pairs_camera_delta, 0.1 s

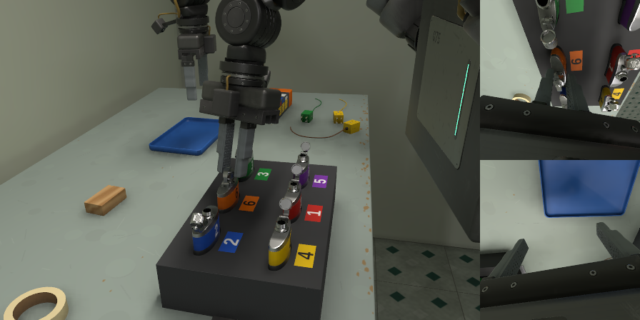R -95 -165 944, 4 91 42, 13 -42 90, 110. L -11 10 625, -11 97 22, 81 22 -54, 21. Camera 396, -4 -91 -42

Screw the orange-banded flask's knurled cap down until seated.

R: position x=+0 y=+0 z=+0 | L: position x=-5 y=+0 z=+1 rotation rx=-1.2 ry=-29.5 rz=-13.6
